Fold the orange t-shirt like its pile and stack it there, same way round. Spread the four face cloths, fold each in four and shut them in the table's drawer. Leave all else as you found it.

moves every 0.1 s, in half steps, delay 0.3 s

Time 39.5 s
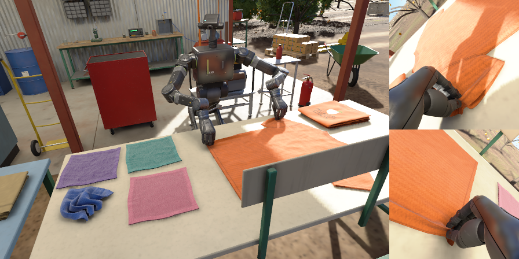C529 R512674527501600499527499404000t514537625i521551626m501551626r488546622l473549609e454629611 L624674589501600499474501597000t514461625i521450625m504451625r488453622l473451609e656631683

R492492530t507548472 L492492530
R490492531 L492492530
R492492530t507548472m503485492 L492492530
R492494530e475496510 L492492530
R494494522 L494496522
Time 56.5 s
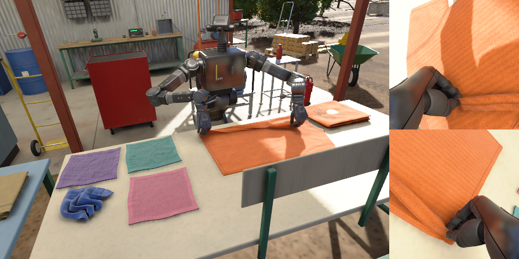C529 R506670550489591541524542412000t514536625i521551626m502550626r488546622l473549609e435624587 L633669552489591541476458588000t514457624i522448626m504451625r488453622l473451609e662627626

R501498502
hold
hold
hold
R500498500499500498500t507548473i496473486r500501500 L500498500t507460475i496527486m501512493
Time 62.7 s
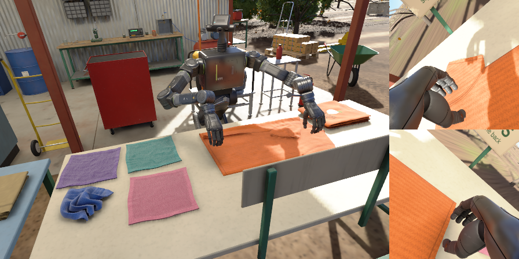C529 R518654498500600500526500404042t515518624i521575625m504575625r487576621l472578609e453624572 L639654512500600500474500597042t515482625i521425625m504425625r487424621l472423609e651621612

B514500500
R502500499 B528501501
B540501501
B546501501
B545501501
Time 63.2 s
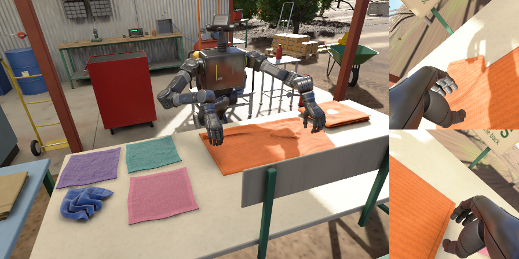C529 R519653497500600500526500404042t515518624i521575625m504575625r487576621l472578609e454624570 L639653511500600500474500597042t515482625i521425625m504425625r487424621l472423609e652621609

B539501501
B526500500
hold
hold
hold
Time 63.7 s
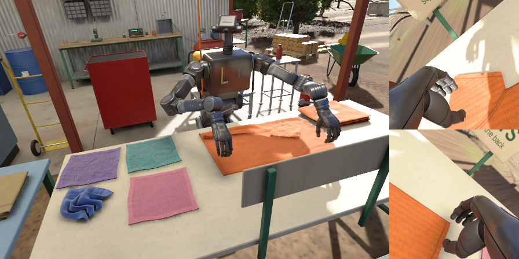C529 R527655472500600501527501404042t515518624i521575625m504575625r487576621l472578609e461624547 L647655487500600501474499596042t515482625i521425625m504425625r487424621l472423609e659621587

hold
hold
hold
hold
hold
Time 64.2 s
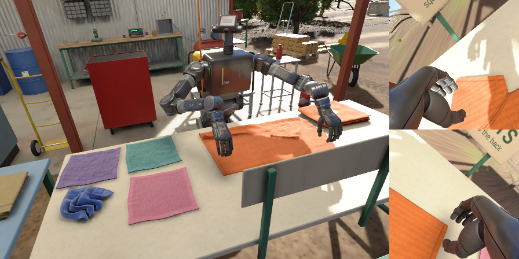C529 R526654473500600500527500404042t515518624i521575625m504575625r487576621l472578609e461624547 L646654488500600500474500596042t515482625i521425625m504425625r487424621l472423609e659621587

hold
hold
hold
R501516497 L510516473
R500532496497500499500 L518532448497500499500
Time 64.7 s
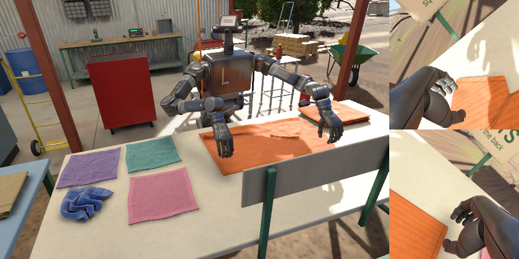C529 R526654472500600500527500404042t515518624i521575625m504575625r487576621l472578609e461624546 L646654488500600500474500596042t515482625i521425625m504425625r487424621l472423609e659621587

R499544494 L525542430
R496540493497502499500 L522540434
R498524497 L514524457497500499500
hold
R502496503
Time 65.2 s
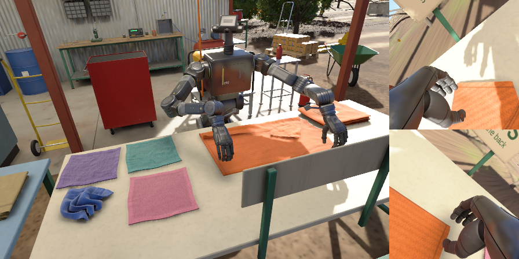C529 R526661471501600499527499404042t515518624i521575625m504575625r487576621l472578609e461627548 L650661477500600500474500596042t515482625i521425625m504425625r487424621l472423609e649620578

hold
hold
hold
R500516500 L503518498
R502536499 L504536495
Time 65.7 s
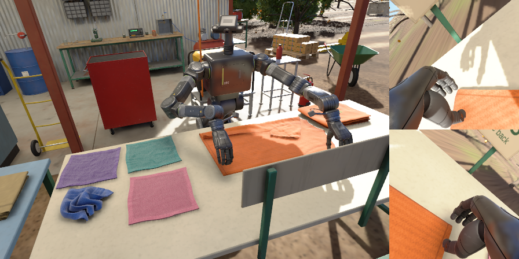C529 R526663471501600499526498403042t515518624i521575625m504575625r487576621l472578609e461627548 L651663473500600498474502597042t515482625i521425625m504425625r487424621l472423609e647619577

R500548500 L505548493
R501546497 L505544493
R499536498 L502536496
R501526502 L503526501
R499516503 L499518503
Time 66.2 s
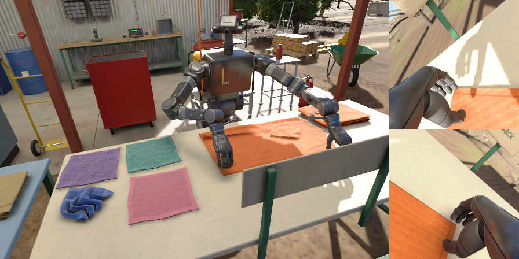C529 R526669470501600499526499403042t515518624i521575625m504575625r487576621l472578609e462630549 L652669472500600499474501597042t515482625i521425625m504425625r487424621l472423609e644620575

R499514503 L500516504
R501510502 L500510504t500500499
hold
hold
hold
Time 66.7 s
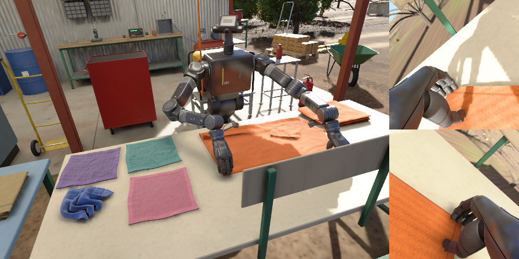C529 R526676470501600498526498403042t515519624i521575625m504575625r487576621l472578609e463633550 L652676471500600498474502597041t515481625i521425625m504425625r487424621l472423609e640621574

hold
R499506505t500504500i500495500m500495500r500495500l500494500 L500506504t500497500i500504500m500505500r500505500l500506500
L500506507
R498506508t500504500m500495500r500495500l501494500 Lm500505500r500505500l500506500
R498506508t500504500i500495500m500495500r500495500l501495500 L501506509t501497500i500504500m500505500r500505500l500505500
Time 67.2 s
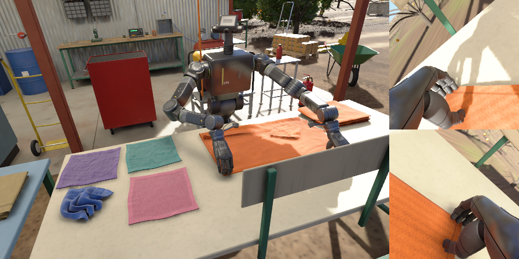C529 R526676470501600499526499403041t515519624i521574625m504574625r487575621l472577609e463633549 L652676471500600498474502597040t515481624i521426625m504426625r487425621l472424609e640621574

R498506508m500495500r500495500l500495500 L501506509m500505500r500505500l500505500
R498506508t500503500i500495500m500495500r500495500l500495500 L501506509t500497501i500504500m500505500r500505500l501505500
R498506508t500503500i500495500m500495500r500495500l500495500 L499506510i500504500m500505500r500505500l501505500
R498506508t501503501i500495500m500495500r500495500l500495500 L499508510t500497500m500505500r500505500l500505500
R498506508t501503501i500495500m500495500r500495500l500495500 L499508510t500496500i500504500m500505500r500505500l500505500
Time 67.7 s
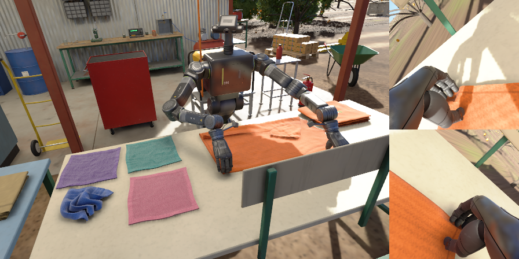C529 R526676471501600499526498403028t514523624i521567625m504566625r487566621l472567609e462633550 L652676472500600498474502597029t515477624i521431625m504434625r487434621l472433609e642623575

R498506508t500503501i500495500m500495500r500495500l500495500 L501508509t501496500i500504500m500505500r500505500l500505500
R498508508t500505500i500495500m500495500r500495500l500495500 L501508509m500505500r500505500l500505500
R498508508t500505500i500495500m500495500r500495500l500495500 L501508509t501497500i500504500m500505500r500505500l500505500
R498508508t501505500i500495500m500495500r500495500l500495500 L501508509t500496501m500505500r500505500l500505500
R498508508t501505500i500494500m500495500r500495500l500495500 L499508510i500503501m500505500r500505500l500505500
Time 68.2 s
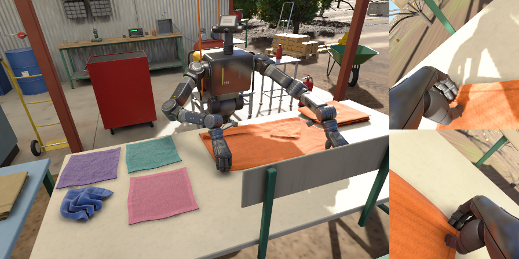C529 R525676472501600498526498403015t514529624i521559625m504558625r487559622l472560609e461633551 L651676474500600498474502597017t515471624i521437625m504441625r487441622l472441609e644624577

R498508508t500506500i500494500m500494500r500495500l500495500 L499508510t500496501i500503501m500505500r500505500l500505500
R498508508t500506500i500493499m500494499r500495500l500495500 L501508509t500495500i500504500m500505500r500505500l500505500
Rt500506500i500492498m500493499r500494500l501495500 Lt501494500i500506500m500506500r500505500
Rt501510497m500496498 Lt500494500i500506500m500506500r500504500
Rt503526489i499485494m500493496 Lt500493500i500506500
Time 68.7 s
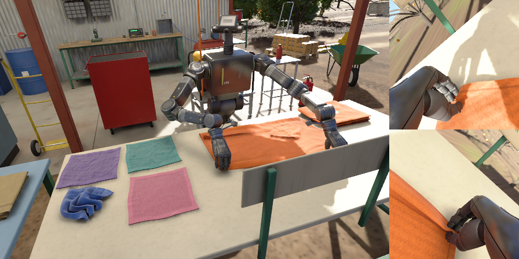C529 R525676474501600498526498403003t515534625i521553626m504552626r487551622l472552609e460633551 L651676475500600498474502597005t515465625i521442626m504448626r487449622l472449609e645625578

Rt506541478i497476488m501488493 Lt500497499i501507499m500503499
Rt506544474i496474486m501487493 Lt501488497i500507498m500504498
Rt506543475i494476487 Lt503471488i499515494m501509495
Ri495474486 Lt506457477i497522489m502513493
Ri496474486 Lt507453472i497525487m502514492
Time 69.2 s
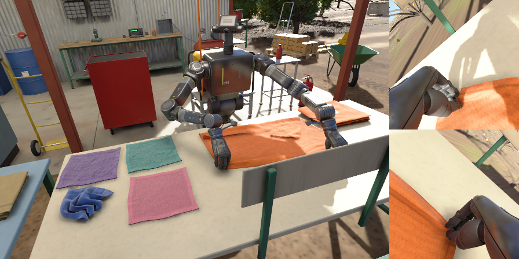C529 R525676474501600498526498403000t515538624i523550626m504549625r487547622l473548609e460633551 L651675475500600498474502597000t515464626i521448626m504451626r487453622l472450609e646625578

hold
R499506503 L501506506
R498502504500500500500 L501500509i497526486
R499496505 L501492509499500498500
R497492506498500501500 L499482510
R497488506 L499476510
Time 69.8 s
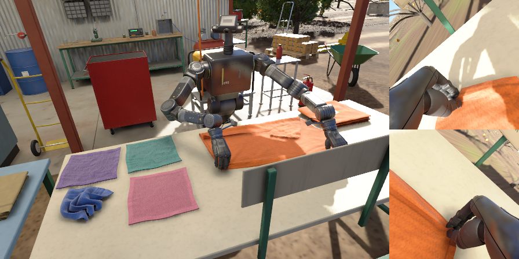C529 R525676474501600498526498403000t515538624i522551626m505549625r487547622l473548609e460633552 L651675475500600498474502597000t515461625i521448626m504452626r487453622l472451609e646626578

R499484505497500499500 L499474510498500501500
R499484505 L498472513e517492509
R500484507497500499500 L497468518497500499500e525492516
R499484510497500499500 L494462522
R498484513497500499500 L493462525496500500500
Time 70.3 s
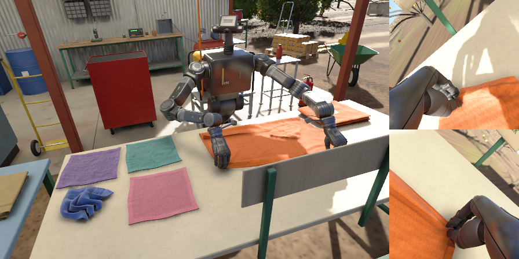C529 R525674474501600497526497404000t515539624i522551626m505549626r487547622l473548609e459633552 L651672477501600497474503596000t515461625i522448626m504452626r487453622l472451609e649626581

R497486511497500499500 L494460526496500500500
R499484510496500500500 L494460526
R497484511495500499500e488490503 L495460528497500499500
R496486514 L492464535497500499500
R495486515496500498500 L490464543495500499500
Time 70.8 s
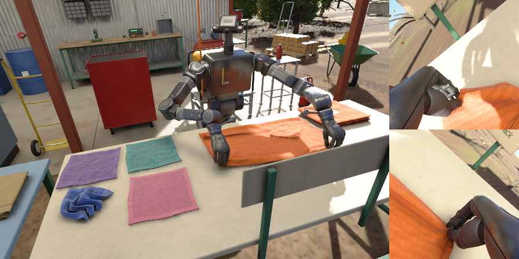C529 R524671476501600495526495404000t515539624i522551626m505549626r487547622l473548609e456632553 L650664482501600494474506596000t515461625i522448626m504452626r487453622l472451609e656625586

R498488517495500499500 L488464546
R498488517 L489464548495500499500
R496488516496500500500 L488462546
R496488514496500500500 L489468541497500499500
R497492511497500499500 L493480527
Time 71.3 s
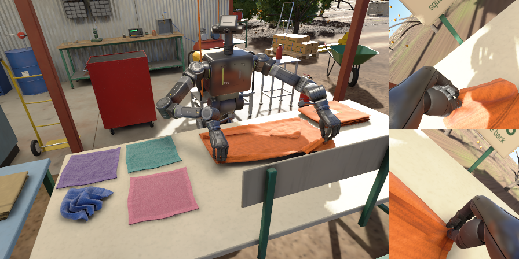C529 R524668479503600490526490404000t515539624i522551626m505549626r487547622l473548609e452630555 L647654491503600491474510596000t515461625i522448626m504452626r487453622l472451609e665625594

R500496504
hold
hold
hold
hold
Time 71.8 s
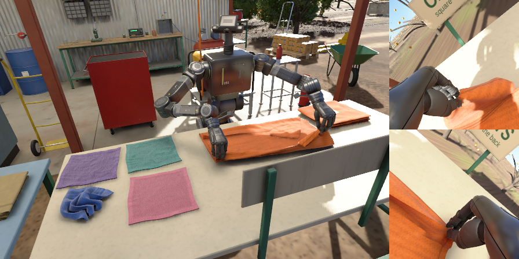C529 R523666481503599488526488404000t515539624i522551626m505549626r487547622l473548609e451630556 L645649498503599489474512596000t515461625i522448626m504452626r487453622l472451609e667625597

hold
hold
hold
hold
hold
hold
R499498503
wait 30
R501498497 B499500500
R501498495 B497500500
R503496489 B494500500
R504496486 B492500500
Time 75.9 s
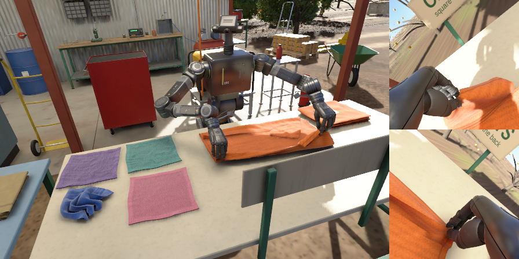C529 R523666481503599489526488404000t515539624i522551626m505549626r487547622l473548609e451630556 L645649498503599489474512596000t515461625i522448626m504452626r487453622l472451609e667625597

R506496483 B490500500
R506498478 B488500500
R507498475 B487501500
R507496473 B486501500
R510496469 B485500500
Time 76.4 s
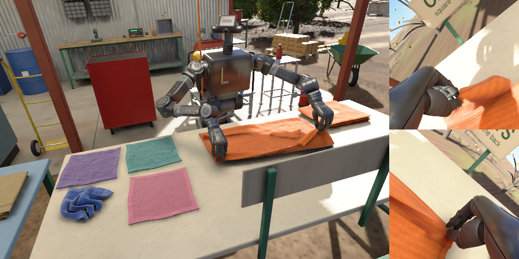C529 R523666481503599489526488404000t515539624i522551626m505549626r487547622l473548609e452630558 L644649502503599489474512596000t515461625i522448626m504452626r487453622l472451609e666625602

R509498467 B484500500
R507498468 B483500500
R507498468 B483500500
R510496469 B484500500
R508496470 B485501500
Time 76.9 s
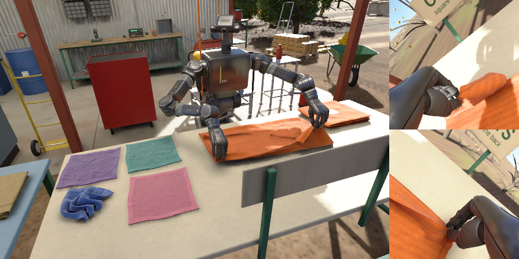C529 R523666481503599489526488404000t515539624i522551626m505549626r487547622l473548609e456630561 L642649509503599489474512596000t515461625i522448626m504452626r487453622l472451609e665625608

R509498472 B486501500
R508498474 B487500500
R506496478 B489500500
R502498480 B491500500
R503498485 B492500500
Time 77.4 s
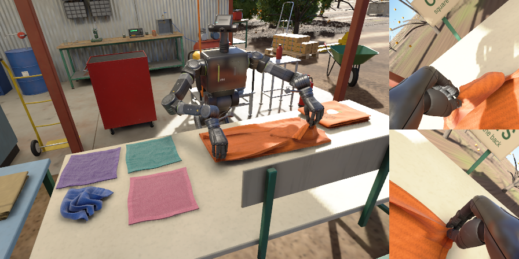C529 R523666481503599489526488404000t515539624i522551626m505549626r487547622l473548609e460630566 L641649517503599489474512596000t515461625i522448626m504452626r487453622l472451609e663625616

R503498489 B494500500
hold
hold
R500498500
R500498500
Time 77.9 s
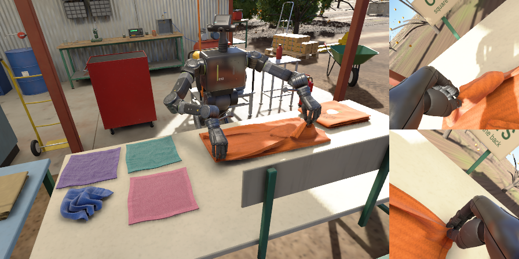C529 R523666481503599489526488404000t515539624i522551626m505549626r487547622l473548609e463629568 L639649521503599489474512596000t515461625i522448626m504452626r487453622l472451609e661625620

L499496503
hold
hold
hold
hold
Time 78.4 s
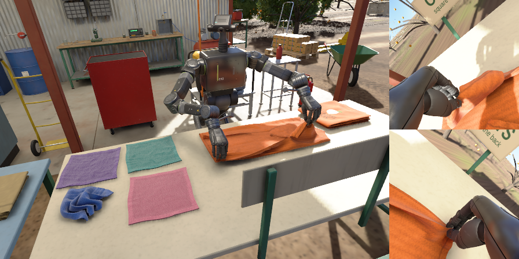C529 R523666481503599489526488404000t515539624i522551626m505549626r487547622l473548609e463629568 L639649521503599489474512596000t515461625i522448626m504452626r487453622l472451609e662625620

hold
R496494516495500499500 L493500520495500499500
R492492530492500498500 L489504537490500499500
R488490539489500497500 L487506549489500497500
R488490539488500495500 L487504549489500497500
R489492537486500496500 L486506547489500497500
R489494534489500497500 L485508546487502498500
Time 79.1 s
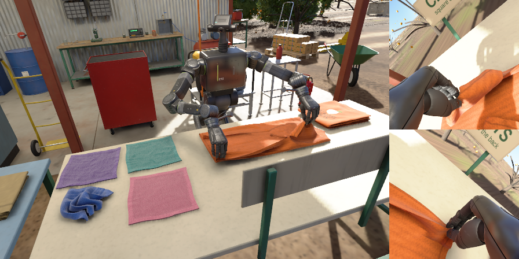C529 R522665484504599485526485405000t515539624i522551626m505549626r487547622l473548609e458631571 L638650525504599485474516595000t515461625i522448626m504452626r487453622l472451609e664627626

R492500530489500497500 L487516542487502498500
R493506527489500497500 L489524541489500497500
R493510525489500497500 L491530540489500497500
R494508522489500497500 L490530538489500497500
R494508522489500497500 L490530538489500497500
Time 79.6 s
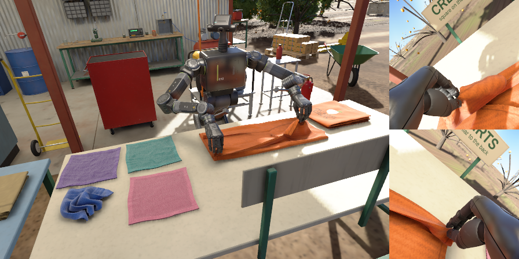C529 R520665492507597475525474407000t515539624i522551626m505549626r487547622l473548609e449634578 L635652535506596475475526593000t515461625i522448626m504452626r487453622l472451609e668631637

R494508522489500497500 L490530538489500497500
R494512522489500497500 L491534537489500497500e507510540
R495512519489500497500 L491538537491500496500
R495512519489500497500 L492540535491500496500
R496512516490500499500 L489540534492500498500
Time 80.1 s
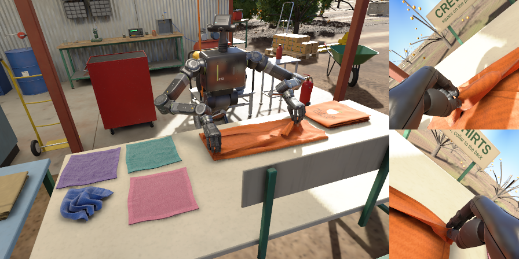C529 R519667496509594466524465410000t515539624i522551626m505549626r487547622l473548609e445637584 L632660544509593466476536590000t515461625i522448626m504452626r487453622l472451609e670635647

R498508513495500499500 L492524523493500500500
R499502505497500499500 L497508511
hold
hold
hold
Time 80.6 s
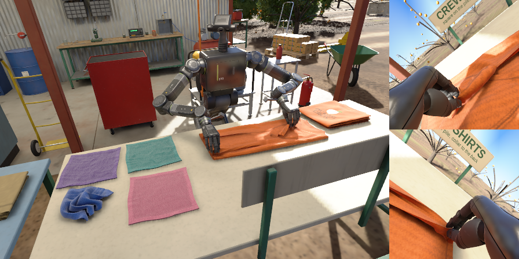C529 R518670500511591459523458412000t515539624i522551626m505549626r487547622l473548609e443639588 L631669551511591459476542587000t515460625i522447626m504452626r487453622l472451609e670638654

hold
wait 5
R500500504 L498500508
R500500507 L496502514
R498502508 L497504518
R496500509 L495506519
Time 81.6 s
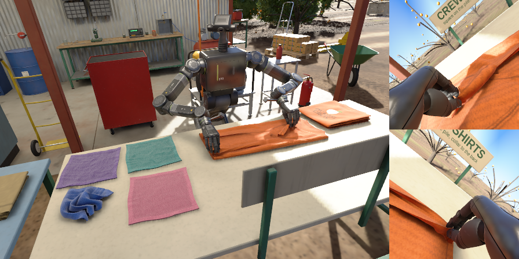C529 R518670500511591459524458413000t515539624i522551626m505549626r487547622l473548609e443639588 L631669551511591459476542587000t515460625i522447626m504452626r487453622l472451609e670638654

R498502508 L496506521
R498500508 L497504518
L498502513
hold
hold
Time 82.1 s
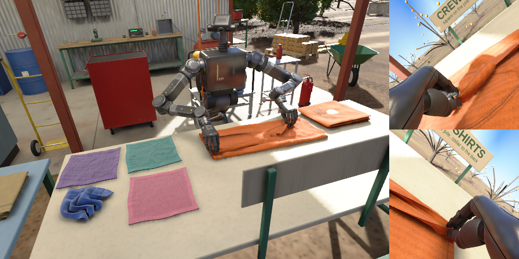C529 R517671501511591459524458413000t515539624i522551626m505549626r487547622l473548609e442640589 L630670555511591459476542587000t515460625i522447626m504452626r487453622l472451609e670638657

hold
Rt506541476i496474486r500501500l500501500 L499498503502500499500i497526487
R499498503503500501500t504528486i498485493m499496496r500507501l498507501 L499498503503500501500t504469483i498516492m501504495r499493501l499494501
Rt501501498i499506500m499513500r499517501l497519502 L498496504503500501500t501498497i499493500m500487499r499483501l498482502
R499498505503500501500t500481501i499522500m499526502r500524500l499524501 L499496503503500501500t500520500i499480500m500477500r499472501l500479501
R499498505503500501500t500476501i496524499m500522500r500518500l501519499 L500496504503500501500t499525500i499480499m500479500r500481500l501483500
R499498505505500501500t500477501i497521498m500516499r501509499 L500498504505500501500t499524501i499482499m500483500r502491499l500489499
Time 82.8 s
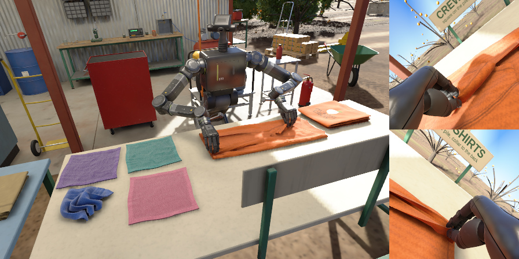C529 R517671502511591460524459412000t515540624i524551626m504551625r487550622l472552610e441639589 L629671556511591460476541588000t516460624i523447626m504450626r487450622l471447610e671638657

R499498505508500502500t500491500i499508499m500505498r501507499l501506499e497486490 L498498508508500502500t500509500i500492499m500493499r501496499l501492499
R499498510514500504500t500499500m500501500 L498498508514500504500i500498500m500497500l501495499
R498498513516500504500i501499501r500504500 L497498511516500504500
R496498514516500504500 L497496511516500504500t500499500
R496498514516500504500 L497498511516500504500
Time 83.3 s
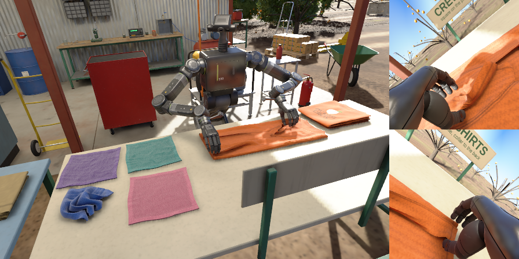C529 R517671503509593464524463410045t515517624i521577625m504576625r487573621l472576609e441637587 L629671558510593465476537590043t515483624i521424625m504425625r488426622l472424610e671637656

R496498514516500504500i500499500 L497496511516500504500
R496498514516500504500 L497498511516500504500
R496500514516500504500 L497498511516500504500
R498498513516500504500 L497498511516500504500
R497498511516500504500 L497498511515500503500e504486486
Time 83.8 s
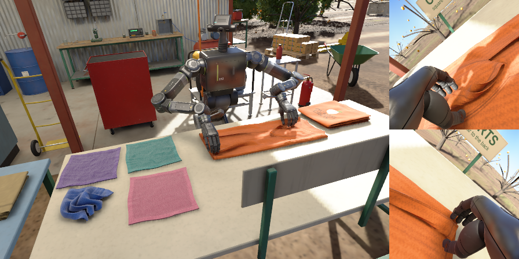C529 R516672507506597478525477406042t515518624i521575625m504575625r487576622l472577609e441634585 L628670560506597478474522594042t515482624i521425625m504425625r487425622l472423609e672635654

R495498512516500504500 L497498511515500503500e504488486
R495498512515500503500 L499498510514500504500
R499498510 L500498507509500504500
hold
L499498503
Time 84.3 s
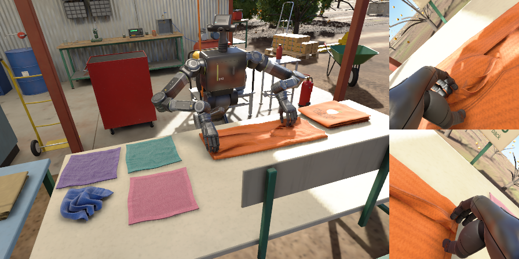C529 R515672510502600492526492404042t515518624i521575625m504575625r487576622l472577609e442632583 L627671563503600492474509596042t515482624i521425625m504425625r487425622l472423609e672633650

hold
hold
R517494493511500503500 L499494487511500503500
R532490484522500506500 L497490471521500504500
R545486478527500507500 L496488461527500507500
R544490479526500508500 L495492464526500506500
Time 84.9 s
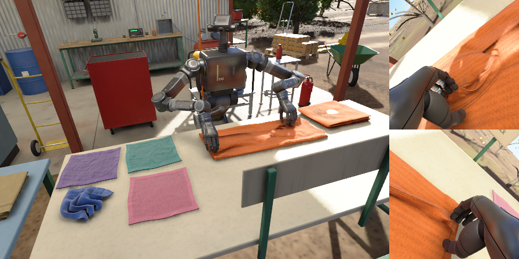C529 R515672511501600497526497403042t515518624i521575625m504575625r487576622l472577609e444632581 L627671563501600497474503596042t515482624i521425625m504425625r487425622l472423609e672633649

R529496490516500504500 L495498480516500504500
R512506500 L495506496
R500514507 L497512506
R500514507 L495514507
R499510514 L489510513
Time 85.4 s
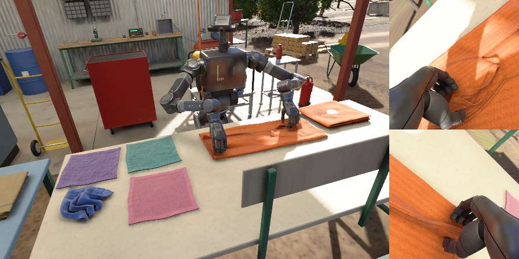C529 R523671507497599514525514404042t515518624i521575625m504575625r487576622l472577609e457631572 L626670557496599514474486596042t515482624i521425625m504425625r487425622l472423609e668633637

R497504523 L482504522
R495498531 L479498528
R493496532 L479498531
R496498533 L478498529
R495498531 L479498528
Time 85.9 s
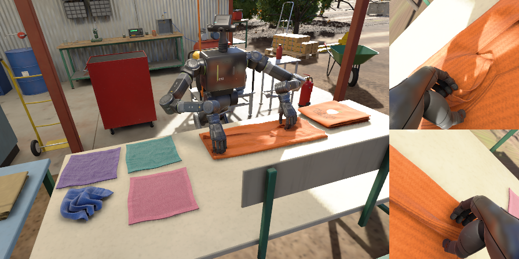C529 R523673511497599513525514404042t515518624i521575625m504575625r487576622l472577609e454633574 L623672561496599513474486596042t515482624i521425625m504425625r487425622l472423609e668634639

R495498531e482494508 L479498528
R495498531 L479498528
R495498531 L479498528
R495498531 L479498528
R495498531 L478498529
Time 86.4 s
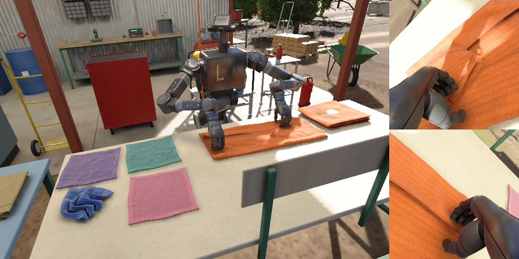C529 R522673519497599513525514404042t515518624i521575625m504575625r487576622l472577609e450632577 L618672567496599513474486596042t515482624i521425625m504425625r487425622l472423609e668636641

R495498531 L477498527
R496498533 L479498528
R495494531 L481494527e501498502
R495472531497500499500 L486474520497500499500
R494448529493500500500 L493450508495500499500
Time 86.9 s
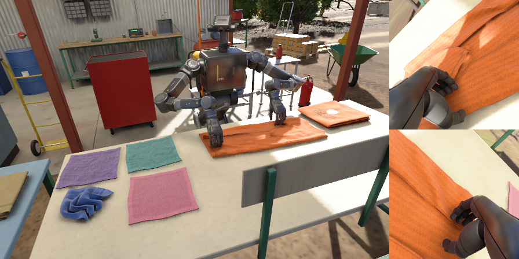C529 R520673526497599513526514404042t515518624i521575625m504575625r487576622l472577609e446632580 L612672574496599513474486596042t515482624i521425625m504425625r487425622l472423609e667637642

R492434530490500499500 L499436503492500498500
R492430530489500497500 L501432502489500497500
R493430532491500496500 L500432504489500497500
R493430532492500498500 L499434503489500497500
R492430530490500499500 L499434503490502499500
